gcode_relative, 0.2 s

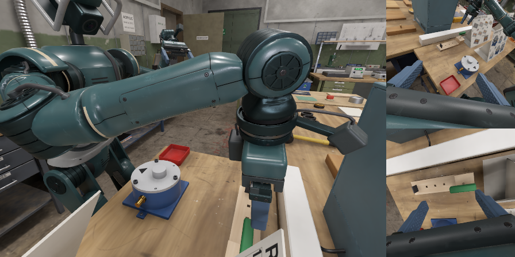R 607 -380 226, 12 17 -98, -16 -97 -19, 96. L 349 193 394, 45 -74 -50, -83 -56 8, 110. Base. Camera 534 -627 443, -14 90 -40, 99 16 0

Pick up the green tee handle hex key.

T1 G91 G1 X-3.4 Y-8.0 Z-20.4 A-7.2 B5.5 C-1.5 S96.0
